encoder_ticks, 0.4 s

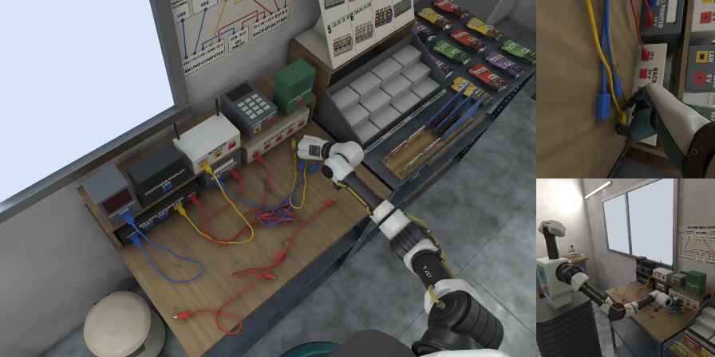R joints 22 42 70 44 -39 -66, 572 -597 844, 40 -58 -71, 82 57 0, 15, tips 15 26 124, 15 68 125, 7 44 75, -10 40 66, -21 39 59. Torso joints 332. Base. Camera 270 150 1967, 26 -44 -86, -82 -57 5
2303,2522,2849,2551,1602,1301,15,15,26,124,15,68,125,7,44,75,-10,40,66,-21,39,59,332,0,0,2048

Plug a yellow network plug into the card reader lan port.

2304,2519,2845,2550,1604,1298,7,15,32,124,15,63,125,7,44,75,-10,40,66,-22,40,59,332,0,0,2048
